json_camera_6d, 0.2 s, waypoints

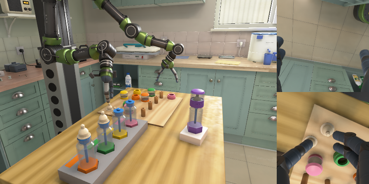R -147 27 906, 3 94 33, -4 -33 94, 34, tips 0 -26 146, 12 25 147, -12 25 147. L 211 -91 1346, 2 94 33, -96 -7 26, 126, tips 0 75 145, 12 -74 147, -12 -74 147. Base. Camera 1262, -2 -94 -33
{"right": {"position": [-0.147, 0.027, 0.906], "rotation": [-0.999, 0.037, -0.025, -0.035, -0.325, 0.945], "gripper": 0.034, "thumb": [0.000, -0.026, 0.146], "index": [0.012, 0.025, 0.147], "middle": [-0.012, 0.025, 0.147]}, "left": {"position": [0.211, -0.091, 1.346], "rotation": [-0.264, 0.327, -0.907, -0.964, -0.069, 0.256], "gripper": 0.126, "thumb": [0.000, 0.075, 0.145], "index": [0.012, -0.074, 0.147], "middle": [-0.012, -0.074, 0.147]}, "base": [0.000, 0.000, 0.000]}

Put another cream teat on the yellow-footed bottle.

{"right": {"position": [-0.148, 0.031, 0.918], "rotation": [-0.999, 0.041, -0.031, -0.043, -0.333, 0.942], "gripper": 0.034, "thumb": [0.000, -0.026, 0.146], "index": [0.012, 0.025, 0.147], "middle": [-0.012, 0.025, 0.147]}, "left": {"position": [0.212, -0.091, 1.346], "rotation": [-0.264, 0.327, -0.907, -0.964, -0.070, 0.255], "gripper": 0.126, "thumb": [0.000, 0.075, 0.145], "index": [0.012, -0.074, 0.147], "middle": [-0.012, -0.074, 0.147]}, "base": [0.000, 0.000, 0.000]}
